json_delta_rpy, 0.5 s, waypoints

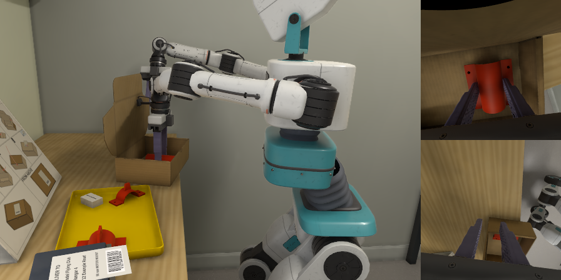R 578 -278 968, 0 37 -93, -100 1 1, 38. L 496 -96 822, 0 -1 -100, 0 -100 1, 52. Base. Camera 181 967 1201, 12 -96 -27, -99 -14 3

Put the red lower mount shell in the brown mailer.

{"right": {"position": {"x": 0.0, "y": 0.1, "z": 0.0}, "rotation": {"roll": 0.1, "pitch": 0.1, "yaw": 0.4}}, "left": {"position": {"x": 0.4, "y": -0.2, "z": 1.0}, "rotation": {"roll": -0.1, "pitch": -0.1, "yaw": 0.0}, "grip": 0.49}, "base": {"forward": -0.5, "left": 0.0, "turn_left": 0.0}}
